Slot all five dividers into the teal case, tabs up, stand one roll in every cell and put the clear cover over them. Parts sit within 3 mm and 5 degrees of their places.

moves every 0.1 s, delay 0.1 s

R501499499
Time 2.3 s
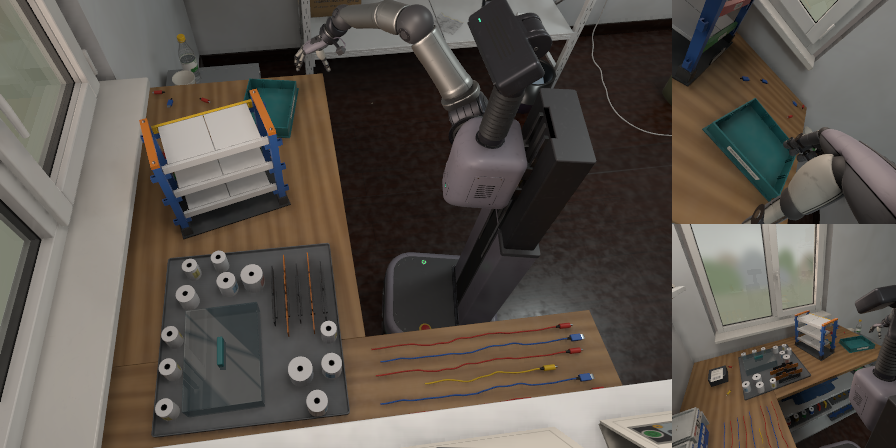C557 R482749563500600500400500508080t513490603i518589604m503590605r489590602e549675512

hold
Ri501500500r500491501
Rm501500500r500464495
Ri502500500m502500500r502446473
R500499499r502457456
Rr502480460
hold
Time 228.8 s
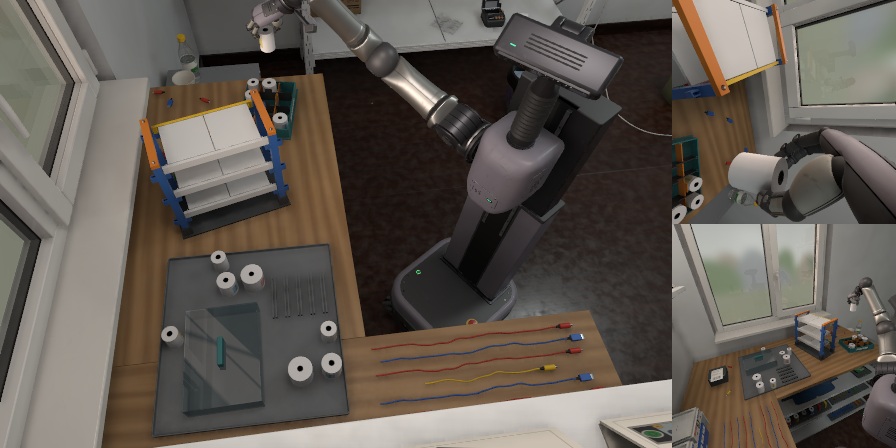C557 R453691528485586549405501470035t513515604i520562605m505562605r491536547e532706518

hold
R499507503
R497517507
R494532514
R491543519
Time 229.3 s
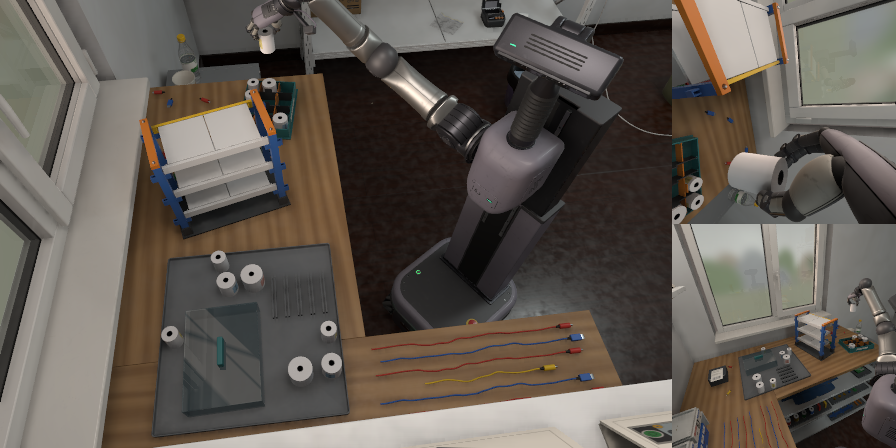C557 R453693529485586549405501470035t513515604i520562605m506562605r491536547e532707519

R490551522
R489555523
R489556523
R489556524
R489556524
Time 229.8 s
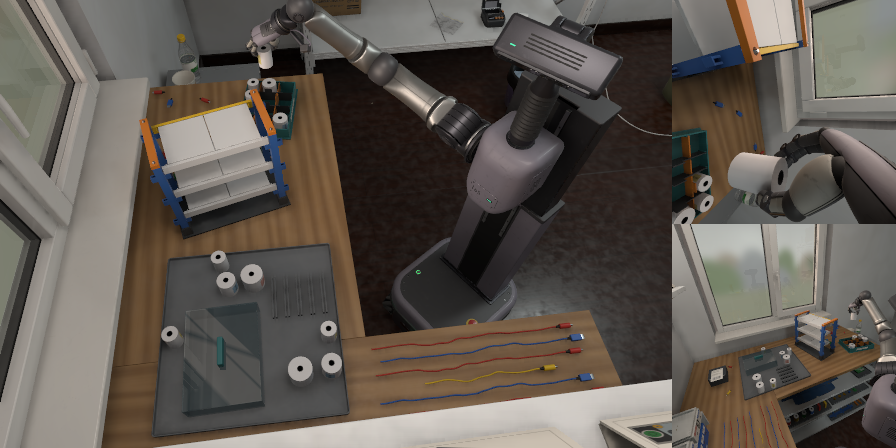C557 R448714538485586549405501470035t513515604i520562605m506562605r491536547e534720525

R489557524
R489557524
R489557524
R489557524
R490556523
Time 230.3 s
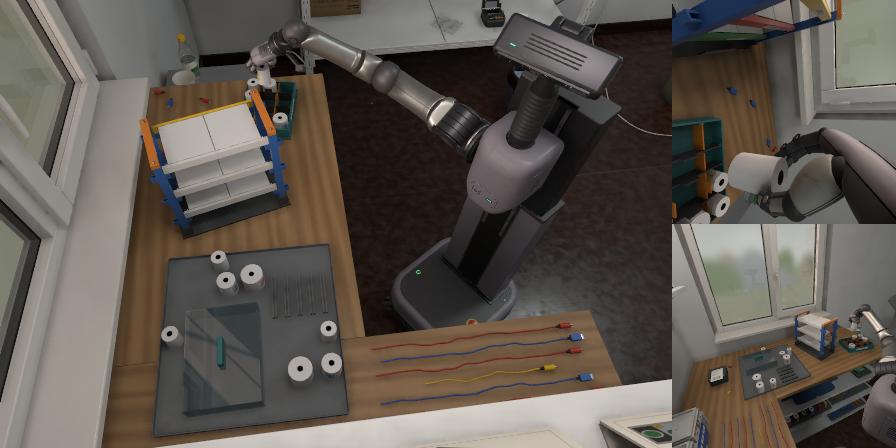C557 R443738548485586549405501470035t513515604i520562605m506562605r491536547e538730529

R491557521
R492555519500499501500
R494550514
R497541509
R500529503
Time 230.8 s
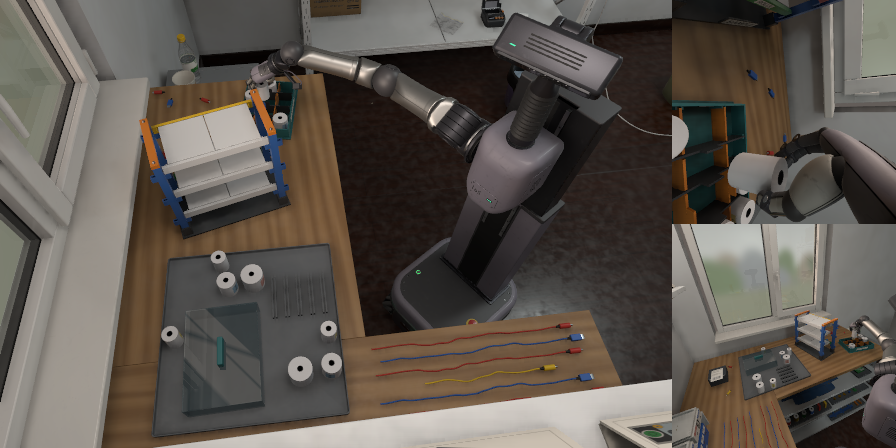C557 R438762557484586549405500469035t513515604i520562605m506562605r491536547e539733529

R501519500
hold
hold
R501500499
hold
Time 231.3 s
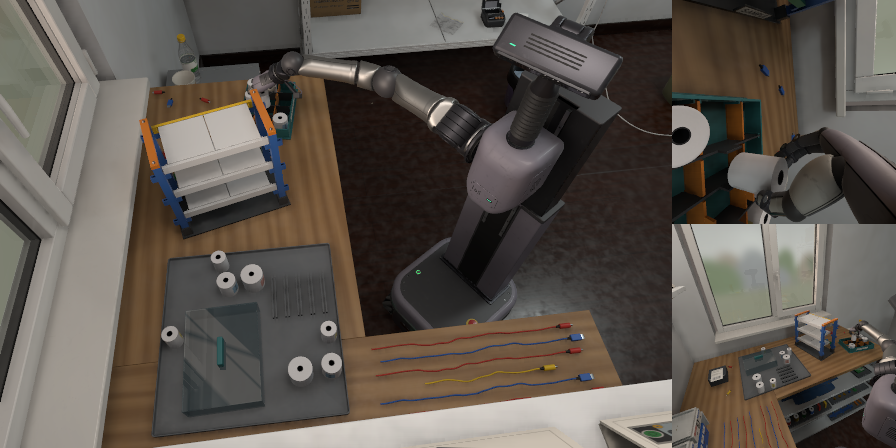C557 R438770558484586549405500469035t513515604i520562605m506562605r491536547e539734529

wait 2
R501499499499500500500
R500499499498500499500
R499500499
R499501499t502518497
R500502498
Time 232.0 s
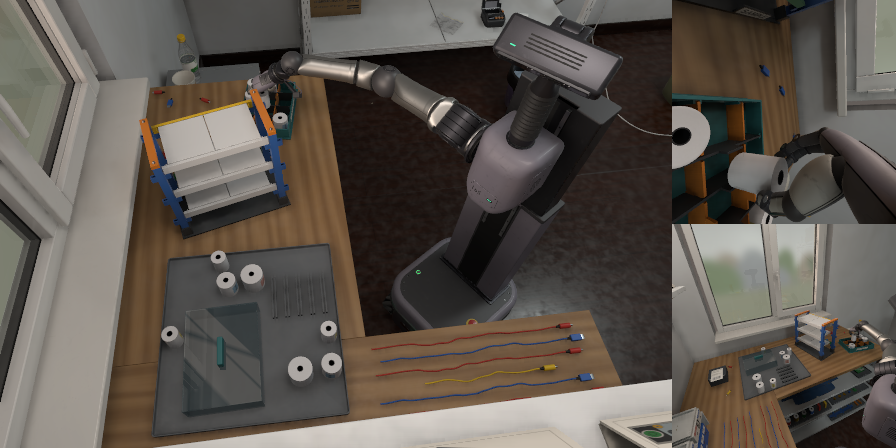C557 R438771558485587548405500469035t513515604i520562605m506562605r491536547e538733529

R501504499
R502505499
R502506499
R502506499
R501506499
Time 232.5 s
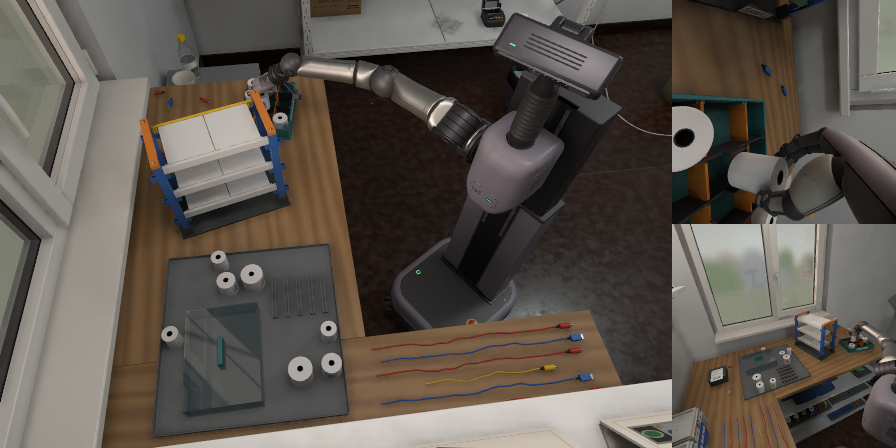C557 R438773558485587548405500469035t513515605i520562605m506562605r491536547e538733528

R501506499
R501506499
R502506498
R502506499
R502506499
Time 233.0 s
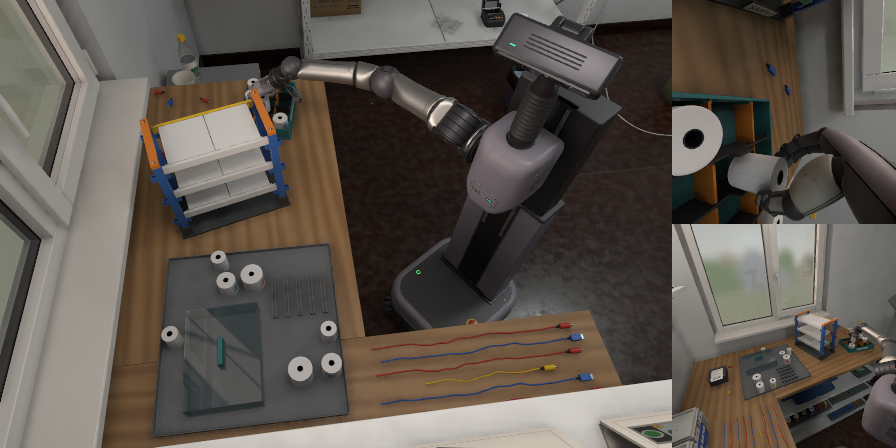C557 R438776558485587548405500469035t513515605i520562605m506562605r491536547e538733528

R501506499
R501506498
R501506498
R501506499
R501506499
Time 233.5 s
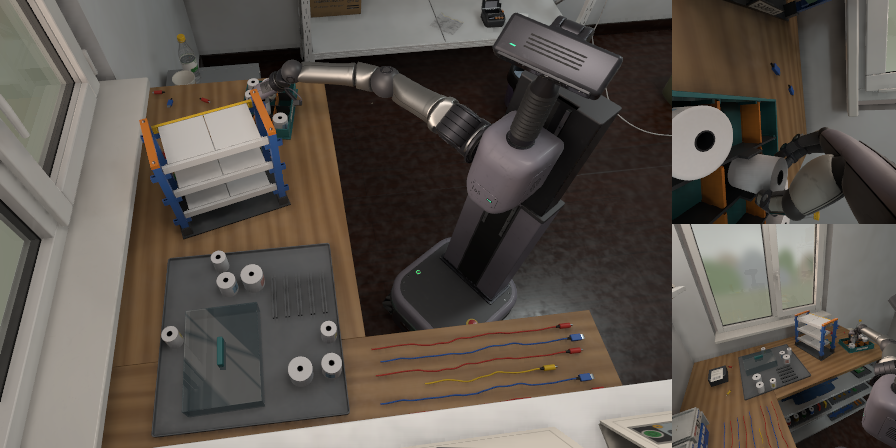C557 R438779558485587548405500469035t513515605i520562605m506562605r491536547e538733528

R501506499
R501506498
R501506498
R502506498
R502506499
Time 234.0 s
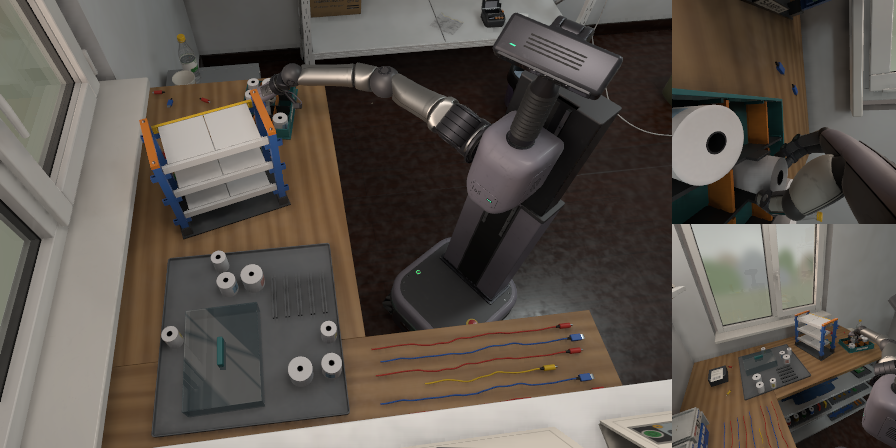C557 R437782558485587548405500469035t513515605i520562605m506562605r491536547e537733527

R502506499
R502506499
R501505499
hold
hold
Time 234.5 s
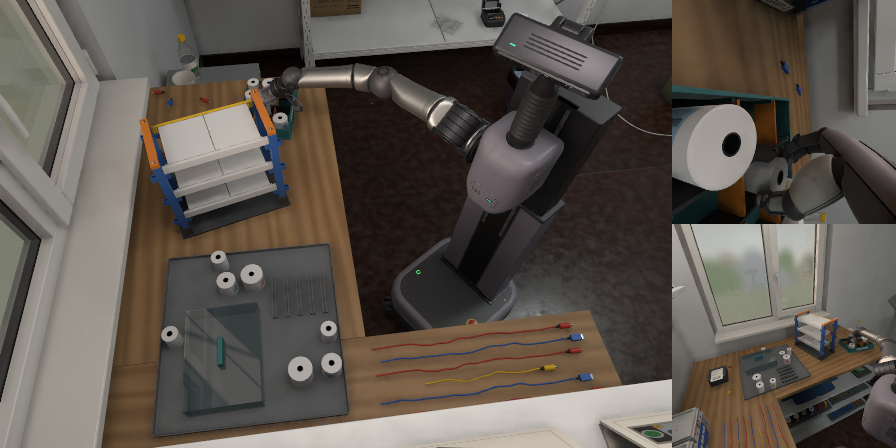C557 R438785558485587548405500469035t513515605i520562605m506562605r491536547e536732527

hold
hold
R502499499
R502498500
R502497500
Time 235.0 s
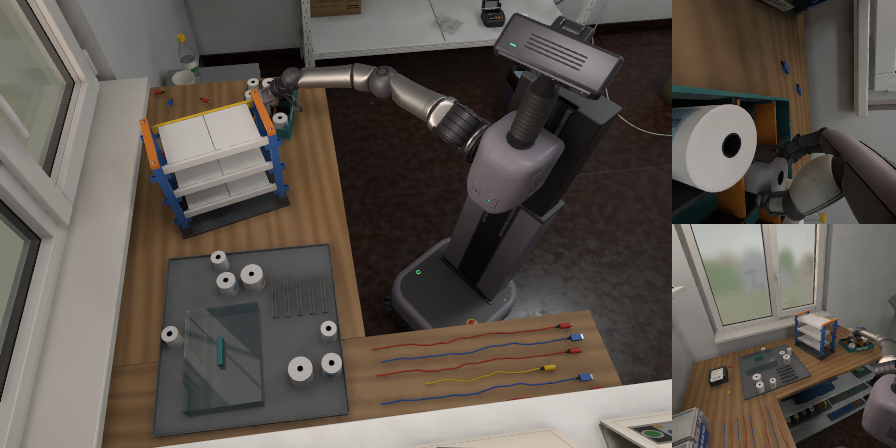C557 R437786558485587548405500469035t513515605i520562605m506562605r491536547e536732527

R502498501
hold
R502500500
R502501499
hold
